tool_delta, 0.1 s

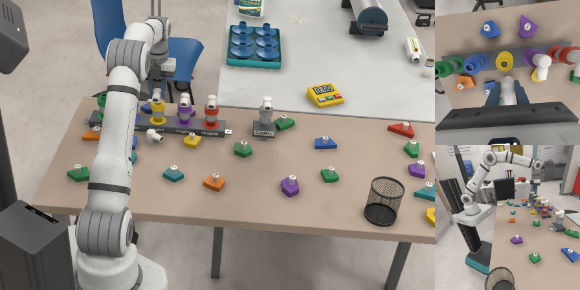R -141 951 1606, 0 100 0, 100 0 -8, 29. Base. Camera 1109, 3 58 81, 100 -5 0

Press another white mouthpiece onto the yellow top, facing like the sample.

R531495501500501499487 B500500500
